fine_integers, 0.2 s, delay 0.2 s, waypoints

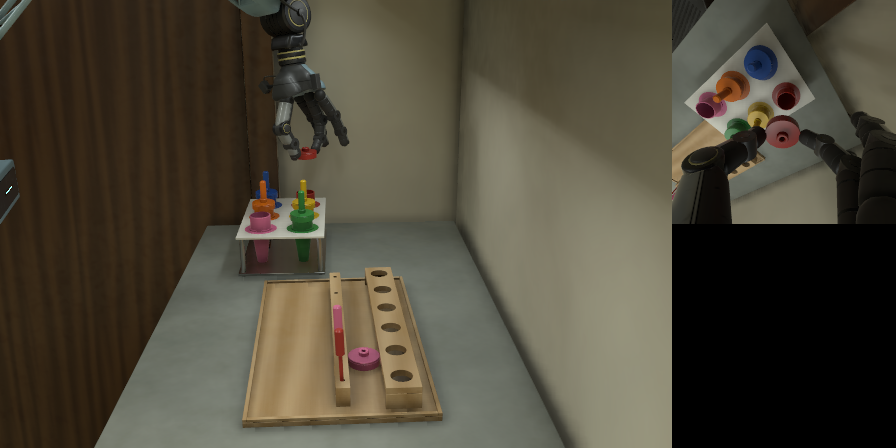R 765 252 222, 10 -13 -99, 78 62 0, 43, tips 0 -36 176, 30 96 176, 0 30 178, -30 96 176. Camera 508 -1234 570, 20 92 -33, 98 -22 -2
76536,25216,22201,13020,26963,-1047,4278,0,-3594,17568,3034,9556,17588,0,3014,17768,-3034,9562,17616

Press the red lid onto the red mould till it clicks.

76599,26444,15801,13279,26614,-1109,2861,0,-3008,17462,3034,9549,17595,0,2198,17566,-3034,9528,17631
